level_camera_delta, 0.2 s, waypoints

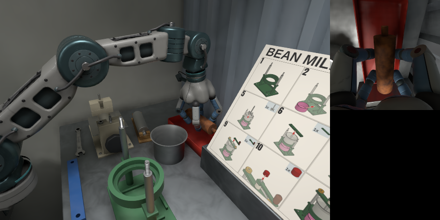R 114 352 571, 14 99 8, 96 -12 -26, 53, tips 0 -36 157, 35 0 157, 0 36 157, -36 0 157. Base. Camera 431, -1 48 88, 100 2 0

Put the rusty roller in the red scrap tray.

R500505499500500499485t500521492i466498483m500467484r533498485 B500500500
